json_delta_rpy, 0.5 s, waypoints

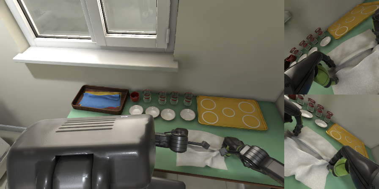R 402 -368 16, 2 13 -99, 100 5 2, 0, tips 17 38 124, 17 51 126, 6 48 124, -10 43 56, -22 42 51. L 417 -181 16, 1 -9 -100, -100 5 -1, 35, tips 15 -16 125, 24 -61 125, 7 -69 126, -10 -40 66, -21 -39 60. Base. Camera -37 -92 819, 68 15 -71, 17 -98 -5

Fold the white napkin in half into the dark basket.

{"right": {"position": {"x": -0.8, "y": -1.0, "z": -1.7}, "rotation": {"roll": -0.1, "pitch": 0.2, "yaw": -0.1}, "thumb": {"thumb_x": 1.4, "thumb_y": 24.8, "thumb_z": -10.9}, "index": {"index_x": 2.8, "index_y": -15.9, "index_z": -6.2}, "middle": {"middle_x": -0.6, "middle_y": -9.7, "middle_z": -5.5}, "ring": {"ring_x": -0.1, "ring_y": 0.2, "ring_z": -0.4}, "little": {"little_x": 0.4, "little_y": 0.0, "little_z": 0.1}}, "left": {"position": {"x": -0.7, "y": 0.6, "z": -2.6}, "rotation": {"roll": 0.1, "pitch": 0.1, "yaw": 0.0}, "grip": 0.25, "thumb": {"thumb_x": 0.0, "thumb_y": -1.4, "thumb_z": -0.1}, "index": {"index_x": 0.1, "index_y": 10.5, "index_z": -0.3}, "middle": {"middle_x": -0.7, "middle_y": 8.7, "middle_z": 0.0}, "ring": {"ring_x": -0.1, "ring_y": -0.1, "ring_z": -0.3}, "little": {"little_x": 0.4, "little_y": -0.1, "little_z": -0.6}}, "base": {"forward": 0.0, "left": 0.1, "turn_left": 0.0}}
